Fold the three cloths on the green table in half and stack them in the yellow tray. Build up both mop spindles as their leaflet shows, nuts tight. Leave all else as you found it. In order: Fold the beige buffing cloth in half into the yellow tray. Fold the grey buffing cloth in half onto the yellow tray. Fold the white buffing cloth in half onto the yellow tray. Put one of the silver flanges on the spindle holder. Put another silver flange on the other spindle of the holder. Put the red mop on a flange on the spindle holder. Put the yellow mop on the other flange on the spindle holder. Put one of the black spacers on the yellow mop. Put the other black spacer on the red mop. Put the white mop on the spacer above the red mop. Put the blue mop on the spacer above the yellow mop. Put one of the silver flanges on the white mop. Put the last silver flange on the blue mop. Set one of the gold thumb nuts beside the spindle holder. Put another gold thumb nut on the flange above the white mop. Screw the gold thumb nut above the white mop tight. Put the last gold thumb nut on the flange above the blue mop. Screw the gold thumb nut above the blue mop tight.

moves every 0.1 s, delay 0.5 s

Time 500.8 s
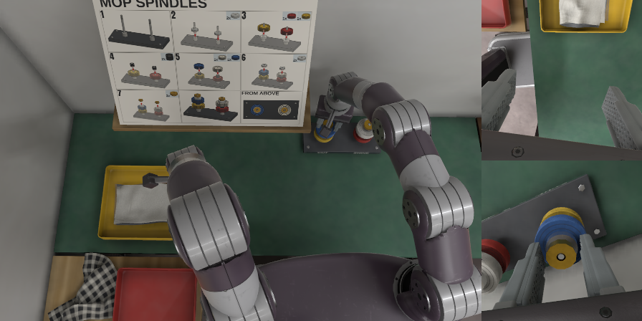C571 R560796377500600500401500514039e574689329 L474747311500600500519500598093e489634272

R500499499499449500500
R500499499499448500500
R501499499500449500500
R501499499500449500500
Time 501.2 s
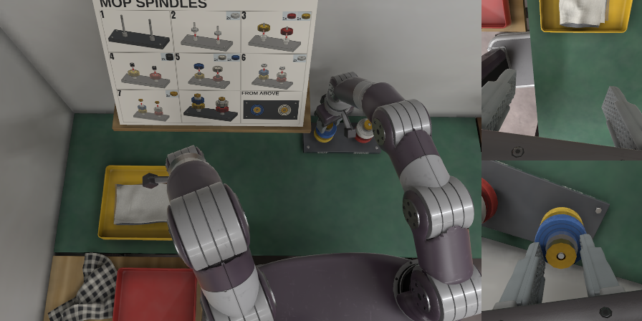C571 R560796377500600500418500443039e574689329 L474747311500600500519500598093e489634272

R501499499500448500500
R500499499500452500500
R500499499500469500500
R501499499500488500500
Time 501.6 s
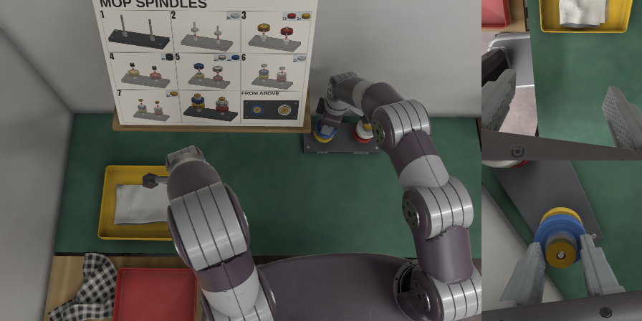C571 R560796377500600500479500402039e573689329 L474747311500600500519500598093e489634272

hold
R501499499500500500461
hold
hold
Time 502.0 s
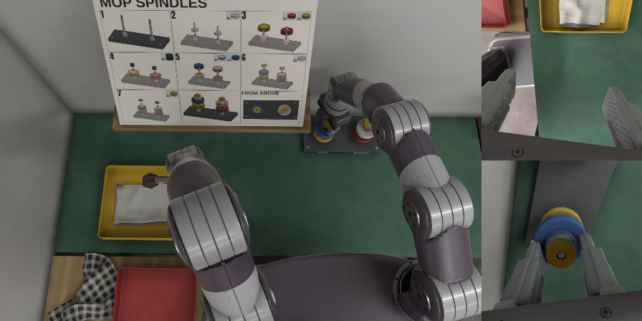C571 R560796377500600500549500413039e573689329 L474747311500600500519500598093e489634272

R500499499
hold
hold
R500499499500511500500
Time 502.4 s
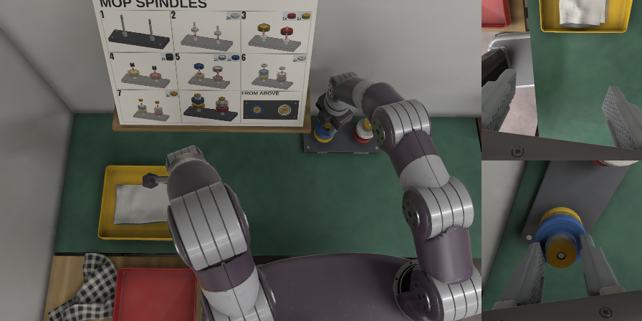C571 R560796377500600500559500419039e573689329 L474747311500600500519500598093e489634272

R500499499500521500500
R500499499500526500500
R500499499500526500500
R500499499500526500500
R500499499501525500500
R500499499501525500500
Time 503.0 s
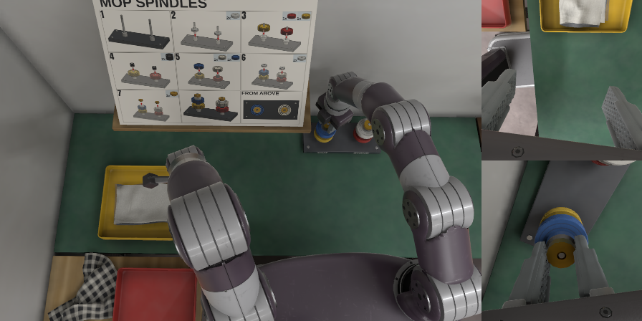C571 R560796377500600500550500413028e573689329 L474747311500600500519500598093e489634272

R500499499500525500500
R500499499500526500500
R500499499501526500500
R500499499501526500500
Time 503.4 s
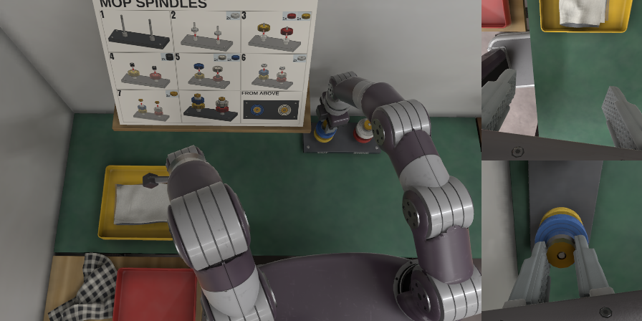C571 R560796377500600500519500402028e573689329 L474747311500600500519500598093e489634272

R500499499501525500500
R500499499501525500500
R500499499501526500500
R500499499501526500500
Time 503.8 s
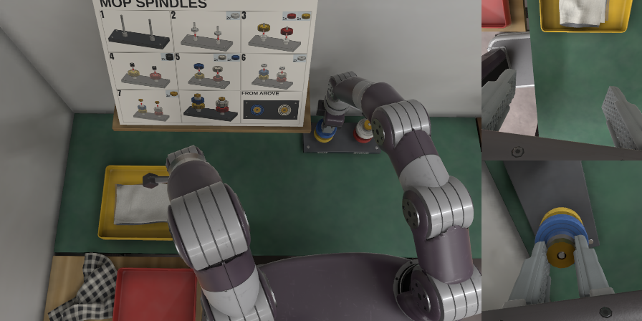C571 R560796377501600500483500402028e573689329 L474747311500600500519500598093e489634272

R500499499501526500500
R500499498501525500500
R500499498500525500500
R500499498500526500500
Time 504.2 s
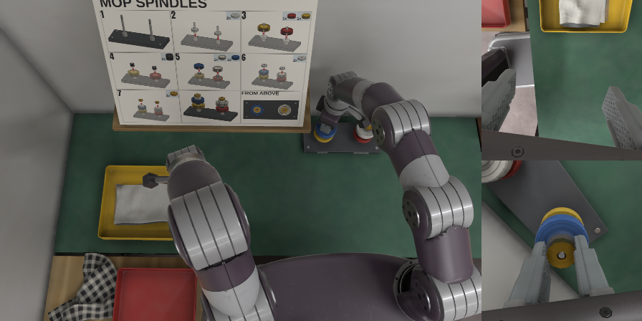C571 R560796377501600500448500415028e573689329 L474747311500600500519500598093e489634272

R500499498500526500500
R500499499500494500500
R500499499
hold
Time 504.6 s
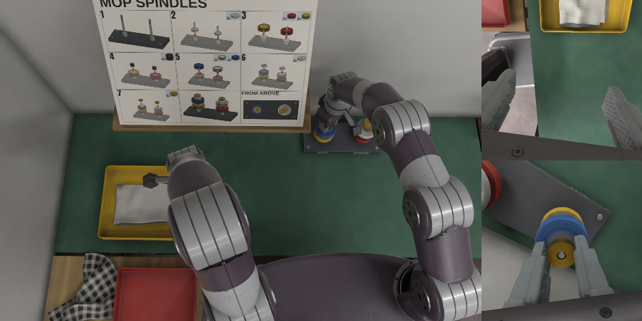C571 R560796377500600500418500443028e574689329 L474747311500600500519500598093e489634272

hold
hold
R500499499500502500500
R500499499500504500500
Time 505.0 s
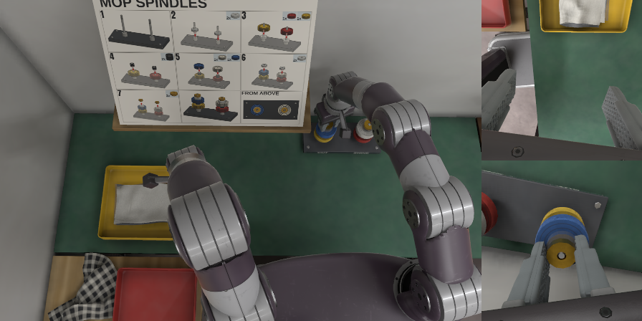C571 R560796377500600500409500458030e573689329 L474747311500600500519500598093e489634272

R500499499500506500500
R500499499500507500500
R500499498500506500500
hold
R500499498500503500500
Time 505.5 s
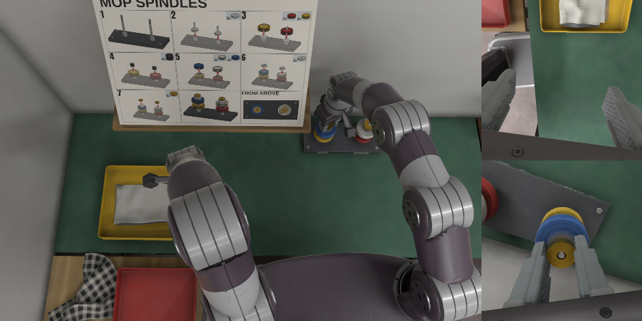C571 R560796377500600500413500451029e574690329 L474747311500600500519500598093e489634272

R500499498500503500500
R500499498500503500500
R500499498500503500500
R500499498500505500500
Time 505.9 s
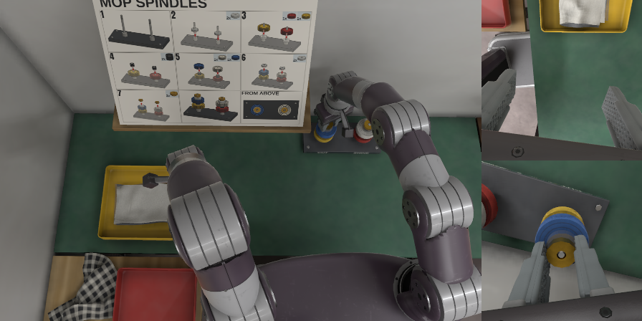C571 R560796377501600500410500457029e573690329 L474747311500600500519500598093e489634272

R500499499500506500500
R500499499500507500500
R500499499500507500500
R500499498500507500500
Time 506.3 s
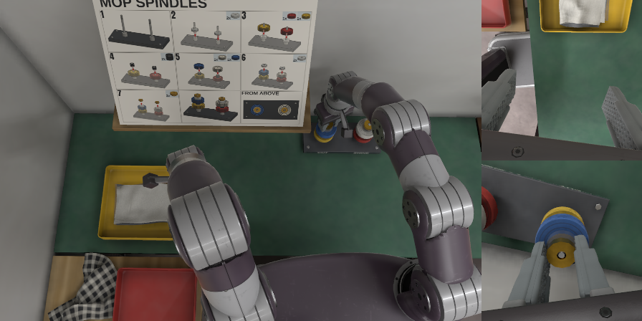C571 R560796377501600500408501460029e573690329 L474747311500600500519500598093e489634272

R500499498500506500500
R500499498500506500500
R500499499500506500500
R500499499501507500500
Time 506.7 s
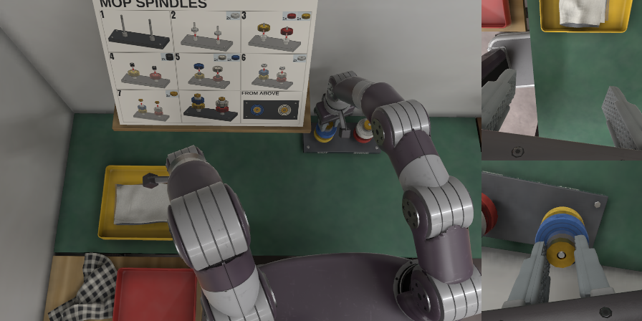C571 R560796377501600500405501468029e573690329 L474747311500600500519500598093e489634272

R500499499501507500500
R500499498500506500500
R500499499500506501500
R500499499500506501500
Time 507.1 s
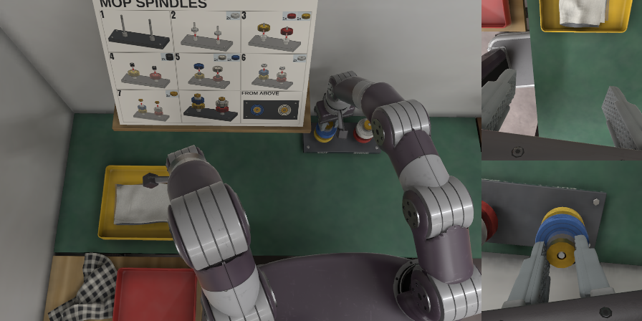C571 R560796377501600500403501475029e573690329 L474747311500600500519500598093e489634272

R500499499500506500500
R500499499500506500500
R500499499500506500500
R500499499500506500500
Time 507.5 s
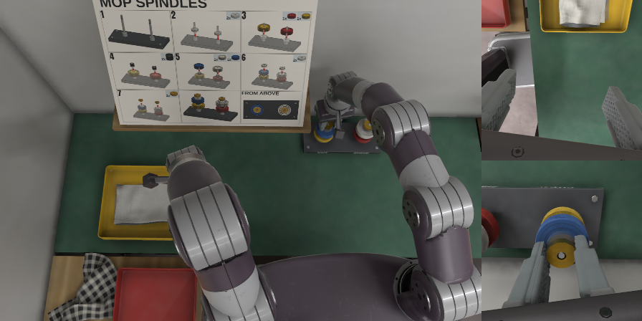C571 R560796377500600500401500484029e574689329 L474747311500600500519500598093e489634272

R500499498500506500500
R500499498500506500500
R500499499500506500500
R500499499500507500500
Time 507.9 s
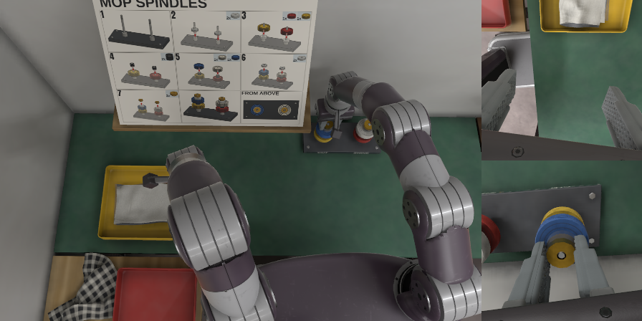C571 R560796377500600500400500491029e574690329 L474747311500600500519500598093e489634272

R500499499501507500500
R500499499501505500500
R500499498500504500500
hold
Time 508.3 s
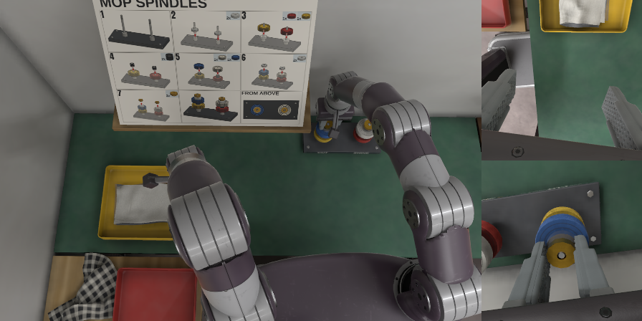C571 R560796377500600500400500500029e574690329 L474747311500600500519500598093e489634272

R500499499500503500500
R500499499500504500500
hold
hold
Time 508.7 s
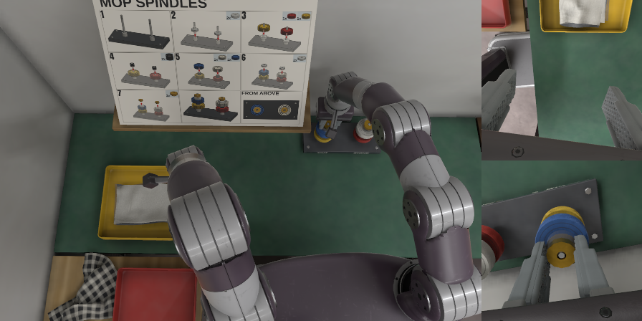C571 R560796377500600500400500506029e574689329 L474747311500600500519500598093e489634272

R500499499500501500515
hold
hold
R500499499500501500500
